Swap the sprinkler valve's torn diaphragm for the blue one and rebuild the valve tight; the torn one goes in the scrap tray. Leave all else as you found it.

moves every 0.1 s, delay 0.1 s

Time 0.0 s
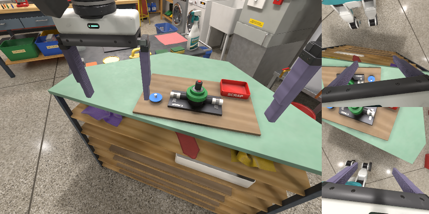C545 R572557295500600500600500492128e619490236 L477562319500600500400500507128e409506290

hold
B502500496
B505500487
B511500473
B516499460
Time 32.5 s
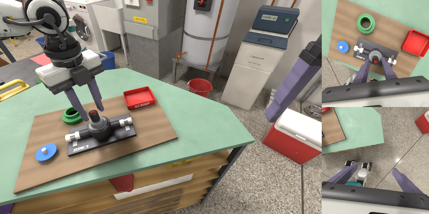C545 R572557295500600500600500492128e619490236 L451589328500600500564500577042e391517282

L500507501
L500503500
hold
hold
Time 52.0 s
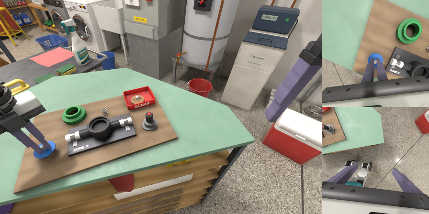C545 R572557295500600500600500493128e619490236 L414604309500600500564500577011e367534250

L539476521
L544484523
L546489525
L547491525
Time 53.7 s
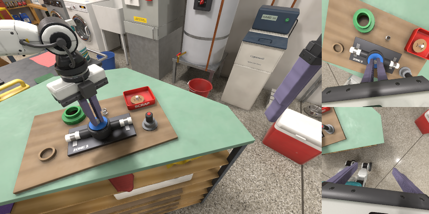C545 R572557295500600500600500492128e619490236 L451598328500600500564500577011e391520284

L500504500
L500504500
L500504500
L500504499
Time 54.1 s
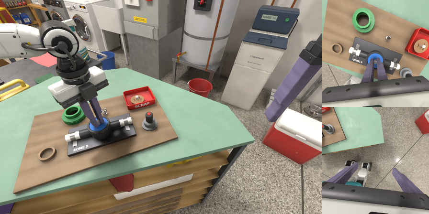C545 R572557295500600500600500492128e619490236 L451600328500600500564500577011e391521284

hold
hold
L500500500
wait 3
L500500500500500500512
hold
hold
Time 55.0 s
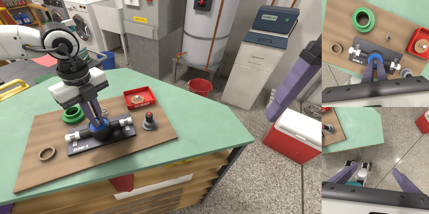C545 R572557295500600500600500492128e619490236 L451600328500600500564500577011e391521284

hold
L500496501
L500486502
L499479506500500500510
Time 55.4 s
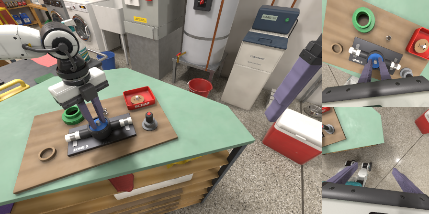C545 R572557295500600500600500492128e619490236 L451600328500600500564500577023e391521284

L498479515
L496488525
L494503536
L492516542
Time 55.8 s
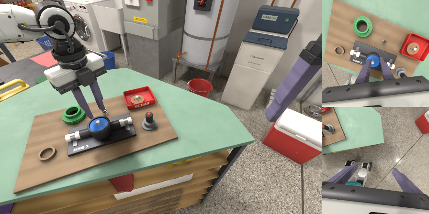C545 R572557295500600500600500492128e619490236 L450592335500600500564500577033e394519285

L493525539
L495529530
L497527518
L499520508
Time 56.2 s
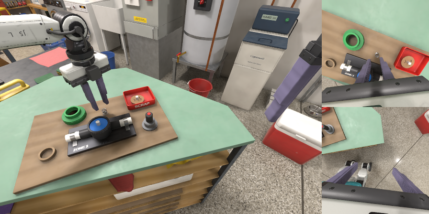C545 R572557295500600500600500492128e619490236 L447601350500600499564501577033e401524292

L499510502
hold
L500500500
hold
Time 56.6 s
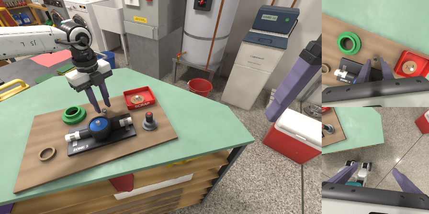C545 R572557295500600500600500492128e619490236 L446606352500600499564501577033e402527294

L500503500
L500511500
L500515500
L500512500
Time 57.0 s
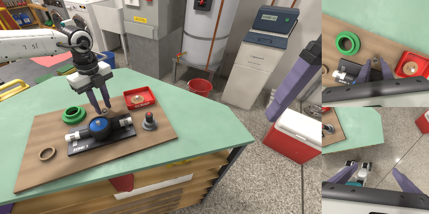C545 R572557295500600500600500492128e619490236 L447609352500600500564500577033e402528294

L500506500
L500503500
hold
hold
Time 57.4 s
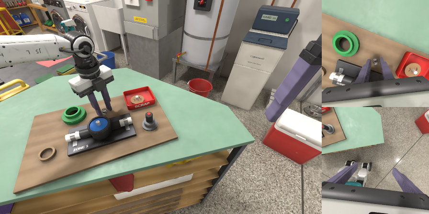C545 R572557295500600500600500492128e619490236 L447612352500600500564500577033e402529294

L500500500500500500467
hold
hold
hold
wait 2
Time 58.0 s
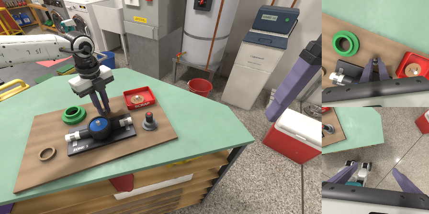C545 R572557295500600500600500492128e619490236 L447612352500600500564500577018e402529294

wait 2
L500490499e499493498
L501479497e498487496
L502470489
L503467480500500500500
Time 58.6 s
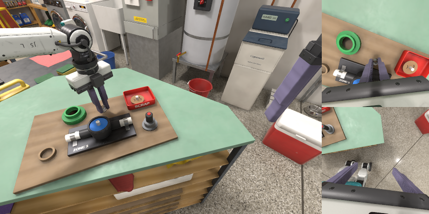C545 R572557295500600500600500492128e619490236 L447606351500600500564500577018e402526293

L505470471
L506476463
L506483461
L506490465
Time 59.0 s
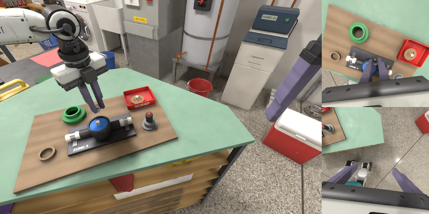C545 R572557295500600500600500492128e619490236 L449594338500600501564499577018e395520287

L505500475
L503508486
L501508494
hold
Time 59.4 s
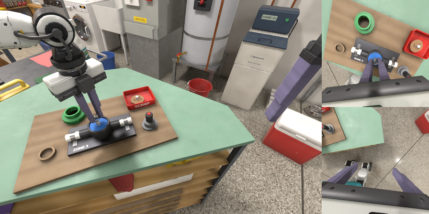C545 R572557295500600500600500492128e619490236 L451594328500600500564500577018e391519283

hold
L500500500
hold
L500502500
L500503500
L500503500
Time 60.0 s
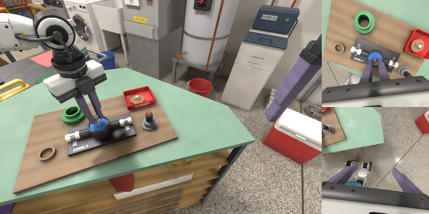C545 R572557295500600500600500492128e619490236 L451595328500600500564500577018e391520283

L500504500
L500505500
L500506499
L500506499
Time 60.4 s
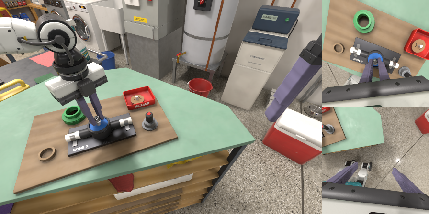C545 R572557295500600500600500492128e619490236 L451597328500600500564500577018e391520284

L500506500e500499500
L500505500
hold
L500501500
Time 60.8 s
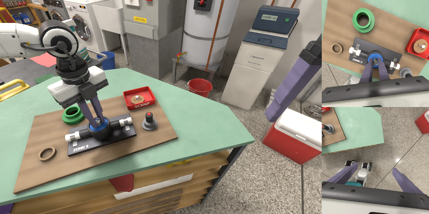C545 R572557295500600500600500492128e619490236 L451599328500600500564500577018e391521284

hold
hold
L500500500500500500511
hold
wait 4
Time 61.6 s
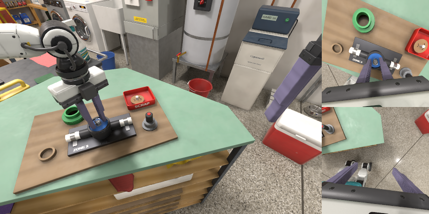C545 R572557295500600500600500492128e619490236 L451599328500600500564500577029e391521284

L500494500
L501483500
L508474502
L518473504
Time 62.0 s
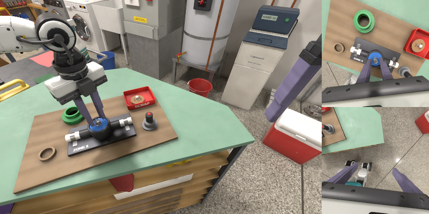C545 R572557295500600500600500492128e619490236 L451594328500600500564500577029e391520283

L530480507500500500513
L540493509
L547504511
L550510512e543497523
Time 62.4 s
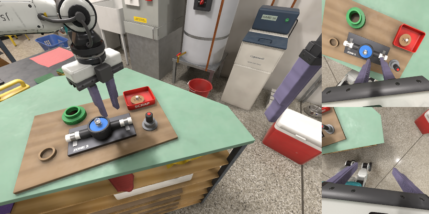C545 R572557295500600500600500492128e619490236 L466588332500600500564500577042e401515289

L549511511
L547512510
L539513509
L527512507
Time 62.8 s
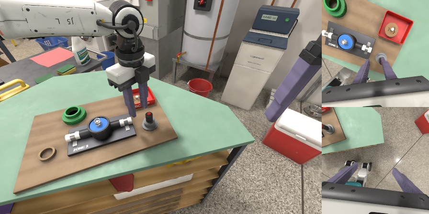C545 R572557295500600500600500492128e619490236 L486593336500600499564501577042e420516299

L516509504
hold
hold
hold
